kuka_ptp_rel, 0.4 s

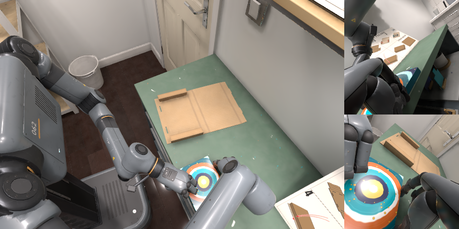R joints 38 65 -41 93 105 -66 -61, 564 -259 19, 2 1 -100, 13 99 1, 37, tips 11 11 124, 27 85 125, 6 44 73, -13 40 65. L joints 25 2 -72 92 -22 -45 53, 431 -269 14, 33 -34 -88, -62 63 -47, 0, tips 23 -43 81, 23 -37 119, 6 -44 75, -13 -40 67. Torso joints 654. Base. Camera 368 -411 756, 14 53 -84, 93 -36 -6

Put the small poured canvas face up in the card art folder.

R: PTP_REL {A1 0.48, A2 0.13, A3 0.29, A4 0.00, A5 0.20, A6 -0.56, A7 0.35}
R: GRIP(33.0)
R: SET_thumb({thumb_x -0.1, thumb_y -7.5, thumb_z 0.0})
R: SET_index({index_x 0.1, index_y 7.2, index_z 0.3})
R: SET_middle({middle_x 0.0, middle_y 0.1, middle_z -4.2})
R: SET_ring({ring_x -0.1, ring_y 0.0, ring_z -2.7})
L: PTP_REL {A1 0.53, A2 -0.09, A3 0.28, A4 0.51, A5 0.84, A6 -0.65, A7 -0.56}
L: SET_index({index_x 0.5, index_y -5.5, index_z 1.5})
